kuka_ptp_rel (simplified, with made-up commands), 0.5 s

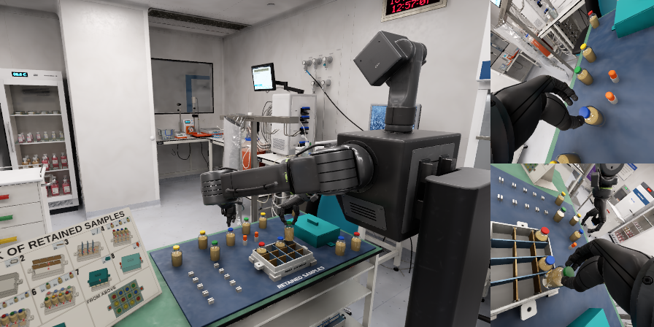R joints 80 35 -107 115 42 -47 54, 456 -16 1042, 0 0 -100, 71 71 0, 18, tips 13 24 104, 20 53 105, 5 54 106, -8 34 52, -18 33 47. L joints 73 34 -93 67 92 -36 -18, 635 152 1012, 0 0 -100, -71 71 0, 29, tips 12 -18 105, 20 -60 105, 5 -60 106, -8 -34 56, -18 -33 50. Torso joints 906. Base. Camera -328 695 1515, 82 -53 -22, -54 -84 1

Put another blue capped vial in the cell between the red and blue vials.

R: PTP_REL {A1 -2.13, A2 -0.84, A3 -0.35, A4 -2.68, A5 -1.69, A6 1.61, A7 -0.34}
R: GRIP(2.9)
L: GRIP(28.9)
